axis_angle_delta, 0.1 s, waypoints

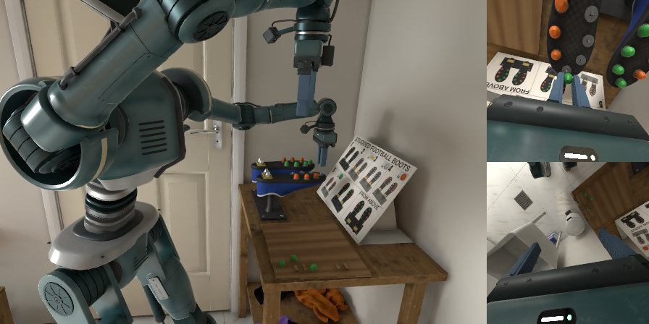R 413 52 487, 0 0 -100, 0 100 0, 110. L 440 580 200, 1 0 -100, -39 92 -1, 16. Base. Camera 475 -613 583, -26 91 -32, 96 28 2

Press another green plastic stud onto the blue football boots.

right position: 0.0 0.0 0.0
left position: 0.1 -0.2 -1.7; rotation: 0.61 0.44 0.65 0.4; gripper: 0.0
base: 0.0 0.0 0.0
